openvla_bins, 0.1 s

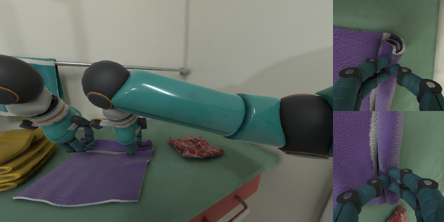R -101 102 363, -6 60 80, -7 -80 60, 0, tips 0 -7 146, 12 8 148, -12 6 147. L -246 96 356, -4 60 80, -6 -80 60, 0, tips 0 10 147, 12 -5 146, -12 -5 146. Base. Head -14 14. Camera 1088, 0 -97 -24

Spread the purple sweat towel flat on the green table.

128 130 125 118 128 127 0 128 128 128 128 128 128 128 128 128 129 130 125 117 128 127 0 128 128 128 128 128 128 128 128 128 128 128 128 128 128
